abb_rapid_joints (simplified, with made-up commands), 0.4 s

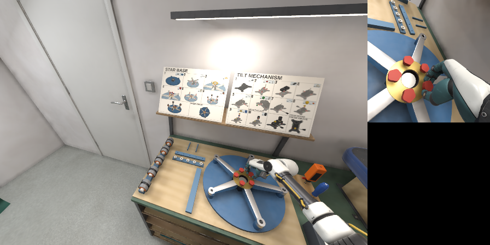R joints -1 50 84 64 -49 -21, 426 -512 120, 0 1 -100, 98 19 1, 20, tips 15 30 124, 24 63 125, 6 65 124, -10 43 56, -22 42 51. Torso joints 437. Base. Head -13 35. Camera 77 -26 817, 80 -18 -58, -22 -98 0
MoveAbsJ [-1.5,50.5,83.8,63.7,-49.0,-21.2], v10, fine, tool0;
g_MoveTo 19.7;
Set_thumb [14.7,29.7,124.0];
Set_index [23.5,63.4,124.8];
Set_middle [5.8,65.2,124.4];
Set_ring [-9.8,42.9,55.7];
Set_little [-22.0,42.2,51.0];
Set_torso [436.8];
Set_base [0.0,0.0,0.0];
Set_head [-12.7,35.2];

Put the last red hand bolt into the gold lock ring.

MoveAbsJ [-0.8,49.2,82.4,63.3,-48.9,-22.6], v30, fine, tool0;
g_MoveTo 4.3;
Set_thumb [16.6,46.3,119.1];
Set_index [22.4,56.4,122.8];
Set_middle [5.6,57.2,121.4];
Set_ring [-9.9,42.2,55.9];
Set_little [-21.4,41.7,51.0];
